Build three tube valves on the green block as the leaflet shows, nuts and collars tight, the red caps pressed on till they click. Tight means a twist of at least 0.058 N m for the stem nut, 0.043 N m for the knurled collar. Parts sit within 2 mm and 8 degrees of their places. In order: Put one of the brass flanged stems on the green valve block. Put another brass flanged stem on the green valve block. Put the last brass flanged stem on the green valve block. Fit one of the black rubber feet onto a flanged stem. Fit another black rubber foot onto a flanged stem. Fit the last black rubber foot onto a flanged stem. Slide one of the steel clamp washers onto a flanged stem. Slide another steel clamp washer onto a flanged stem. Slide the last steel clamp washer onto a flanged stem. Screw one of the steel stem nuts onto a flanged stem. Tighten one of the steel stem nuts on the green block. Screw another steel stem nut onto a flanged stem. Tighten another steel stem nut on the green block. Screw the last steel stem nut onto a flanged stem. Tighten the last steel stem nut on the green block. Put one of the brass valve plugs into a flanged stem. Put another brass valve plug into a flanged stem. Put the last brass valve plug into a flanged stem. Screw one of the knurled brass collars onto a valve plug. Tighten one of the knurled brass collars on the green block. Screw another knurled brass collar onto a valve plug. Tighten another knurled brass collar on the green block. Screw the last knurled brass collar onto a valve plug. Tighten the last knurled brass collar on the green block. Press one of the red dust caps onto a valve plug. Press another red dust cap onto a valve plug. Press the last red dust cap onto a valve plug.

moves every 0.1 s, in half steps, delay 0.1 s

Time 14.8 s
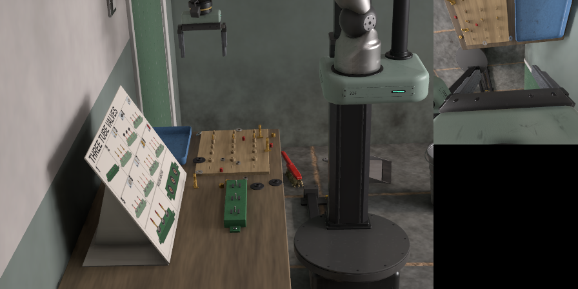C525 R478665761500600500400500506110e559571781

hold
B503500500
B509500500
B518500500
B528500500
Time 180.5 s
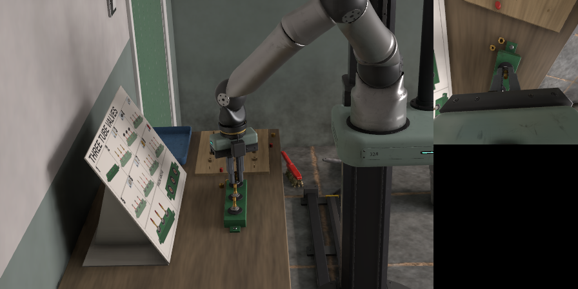C525 R496714656501600500598499519011e557595628

R498502501501614502500
R498502501500612500500e512534467
R500502500500612500500
R500500500501612502500
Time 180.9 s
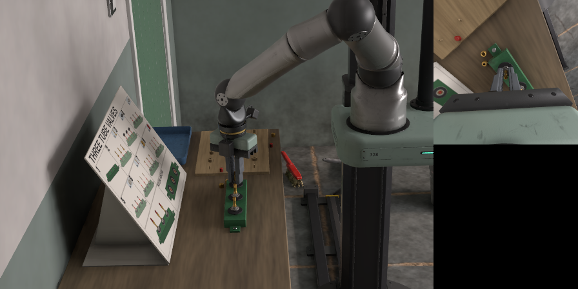C525 R496714656501600500578499437011e560603621

R501500502501604502500e512532474
R501500502500564500500
R500502500500522500500
hold
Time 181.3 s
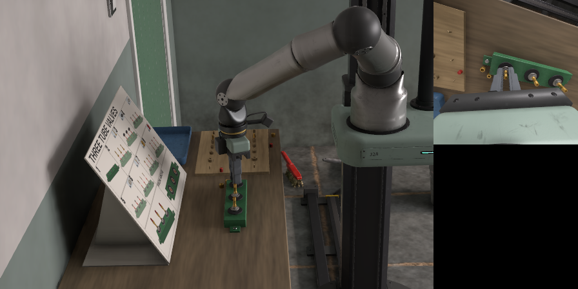C525 R496714656500600500528500404011e563609616

hold
R500500500500500500510
R500500500500500500508
hold
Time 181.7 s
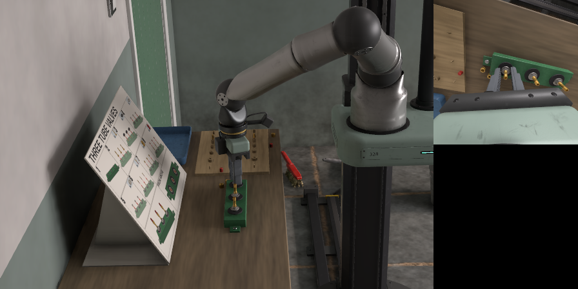C525 R496714656500600500527500404021e563609616

hold
R500500500500492500500
R500500500500452500500
R500498500500408500500
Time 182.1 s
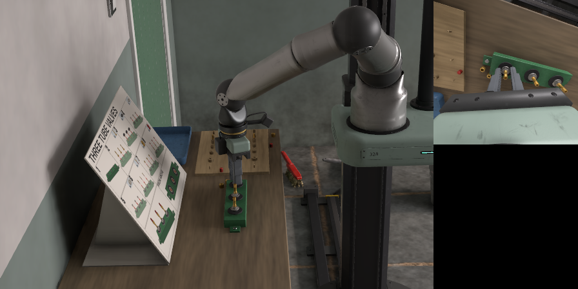C525 R496715656500600500535500406019e563609616

R500498500500390500500e492470524
R500500500500388500500
R501500502502388499500
R500500500500388500500
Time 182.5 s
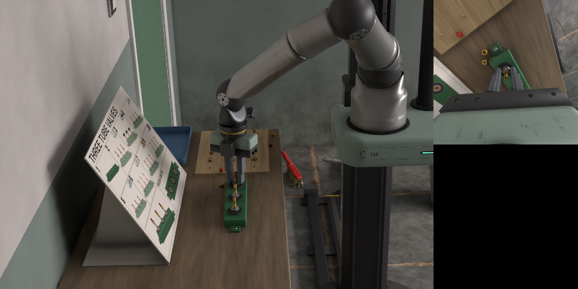C525 R496714656500600500593500462019e560602621

R500500500500386500500
R500500500500386500500e488472533
R500500500500388500500
R500500500502388499500
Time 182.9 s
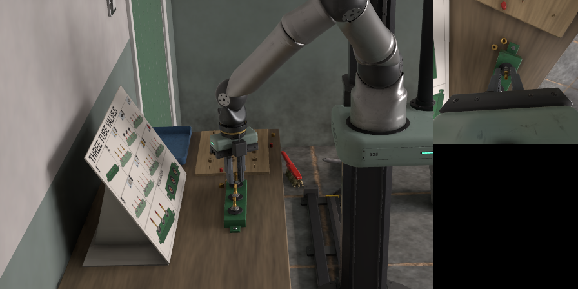C525 R496715656500600500588500547019e558595629

R500498500502388499500
R502498499499388498500
R500500500499388498500e482476539
R500500500500388500500
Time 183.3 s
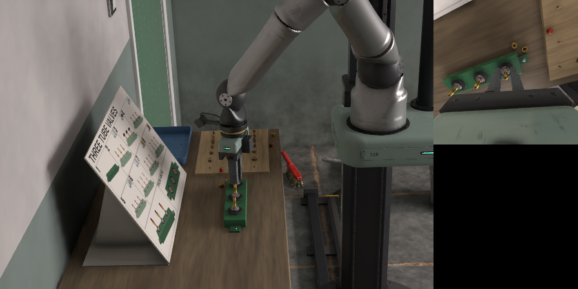C525 R496714656500600500521500598019e554588638

R499500498500386500500
R500500500500388500500
R500500500500388500500
R500500500500388500500
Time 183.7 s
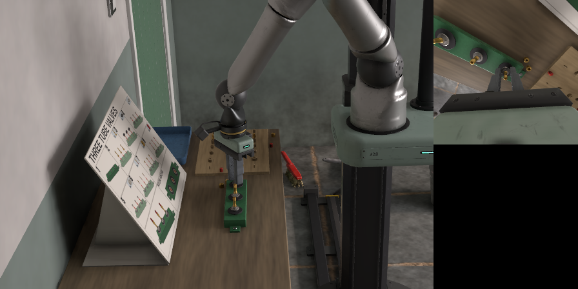C525 R496714656500600500438500579019e550583648

R500500500500388500500e486488535
R500500500500388500500
R500500500500388500500
R501500502500388500500
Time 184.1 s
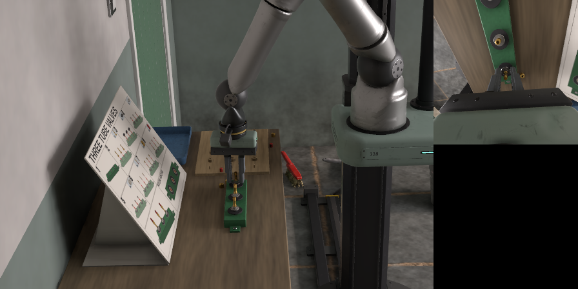C525 R496714656500600500400500503019e547580656

R500498500500388500500
R500498500500396500481
R500500500500436500500
R500500500500480500500
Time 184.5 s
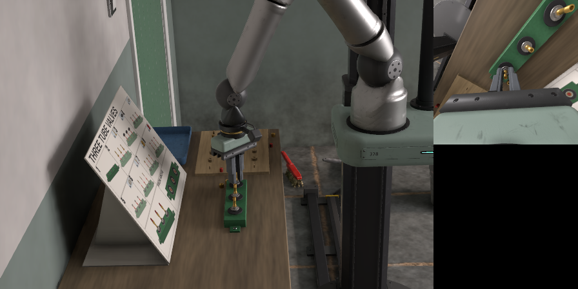C525 R496714656500600500428500431011e543579665

R500500500500498500500
hold
hold
R500502500500550500500e507504477
R500502500500598500500
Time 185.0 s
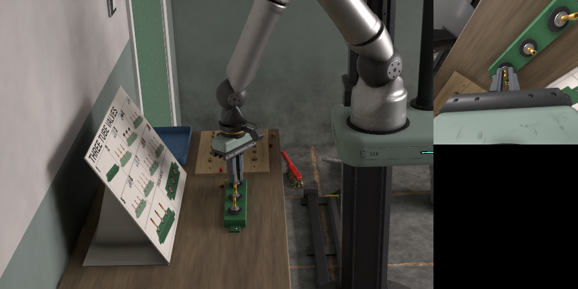C525 R496714656500600500426500432011e543579666

R501502497500610500500
R500502500500612500500
R499502498500614500500
R499502498500614500500e516514454
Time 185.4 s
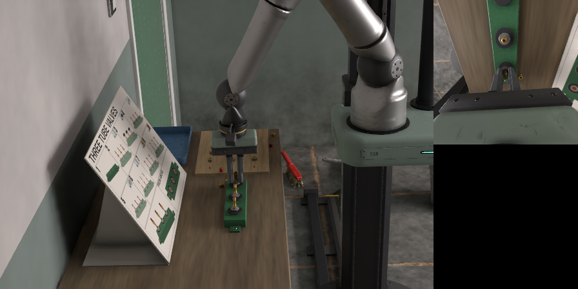C525 R496714656500600500401500511011e546580658

R499502498500612500500
R499502498500612500500
R497502499500614500500
R497502499501614502500
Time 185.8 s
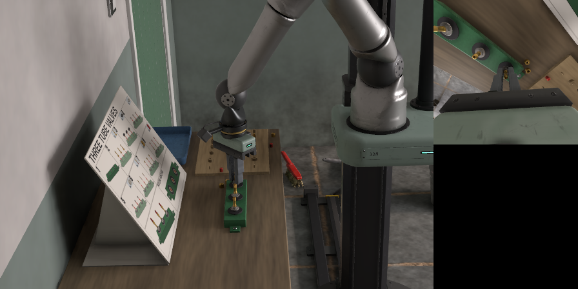C525 R497714656501600500444500583011e550583649

R497502499501612502500e518524453
R498502501500612500500
R498502501500614500500
R498502501501614502500
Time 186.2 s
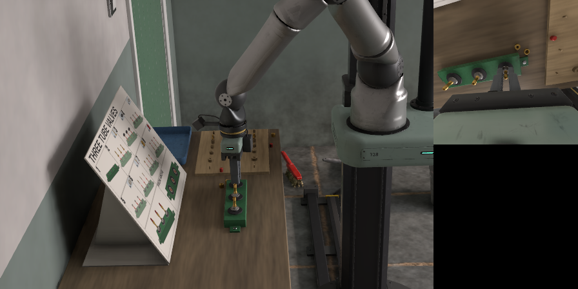C525 R497714656501600500528500596011e553588639

R498502501501612502500e518532453
R498502501501612502500
R498502501501612502500
R498502501500612500500
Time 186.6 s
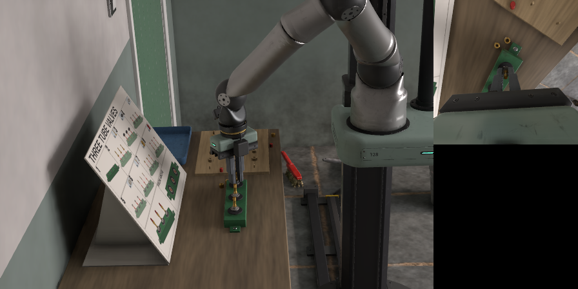C525 R496714656500600500592500540011e557594630

R498504501500612500500
R500504500501612502500e513538461
R500504500501614502500
R500504500500614500500
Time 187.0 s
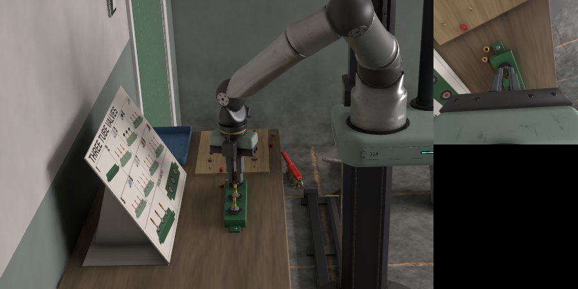C525 R496714656500600500590500456011e560601622

R500504500500612500500e509538473
R500504500502604499500
R500504500502564499500
R500504500500522500500
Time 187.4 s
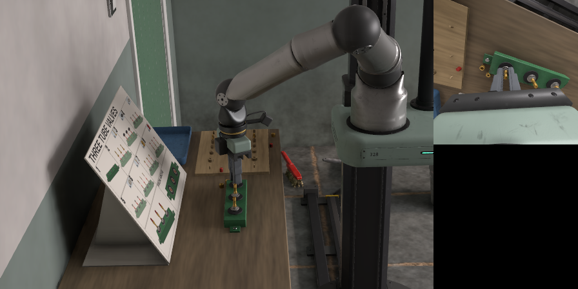C525 R496714656500600500531500405011e562608616

hold
hold
R500500500500500500500
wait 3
R500500500500500500510
R500500500500500500508
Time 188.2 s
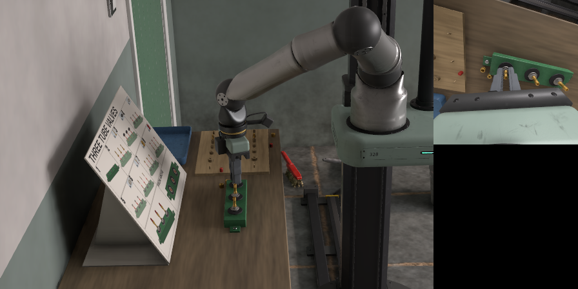C525 R496714656500600500526500404011e563609616

hold
hold
R500500500500480500500
R500502500500436500500
